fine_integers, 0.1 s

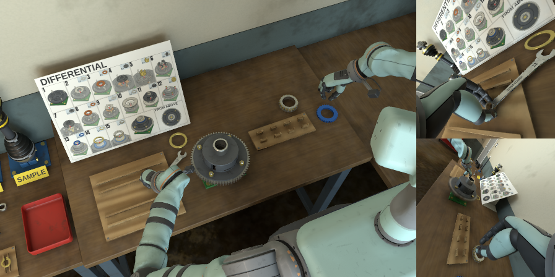R 473 -230 203, 0 0 -100, 58 82 0, 0, tips 12 30 105, 13 48 106, 5 37 63. L 478 340 22, 3 2 -100, -83 -56 -3, 15, tips 13 -26 105, 18 -53 105, 3 -53 105. Base. Camera -87 366 1180, 49 -18 -85, -37 -93 -1
47331,-22965,20326,9515,29928,46,0,1247,3009,10469,1332,4803,10550,490,3698,6262,47820,33982,2234,-27525,14570,-239,1505,1291,-2560,10456,1803,-5346,10478,330,-5304,10530,0,0,0

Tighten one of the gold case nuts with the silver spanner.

47314,-22953,20335,9516,29927,45,0,1283,3063,10424,1309,4781,10541,487,3686,6306,47569,35386,2180,-27073,15402,-233,49,1288,-2980,10347,1786,-5110,10410,343,-5131,10472,1,8,0
